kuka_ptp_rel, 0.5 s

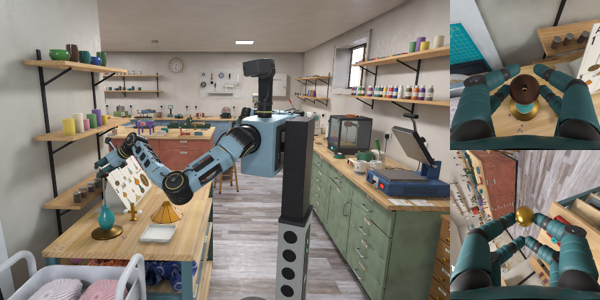R joints 75 107 -72 115 47 -62 -109, 456 -614 1147, 58 -57 -58, -34 47 -81, 19, tips 19 -18 131, 19 17 130, -19 6 127, -19 -6 127. L joints 38 47 -23 101 28 -70 124, 651 357 1091, 80 14 -59, 17 -99 0, 17, tips 18 19 129, 19 -14 128, -19 -29 131, -19 29 131. Torso joints 752. Base. Camera -335 1215 1441, 42 -88 -21, -90 -43 1

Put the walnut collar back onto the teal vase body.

R: GRIP(4.3)
L: PTP_REL {A1 -1.24, A2 -0.07, A3 0.00, A4 -0.01, A5 -0.68, A6 1.07, A7 0.39}
L: GRIP(16.7)
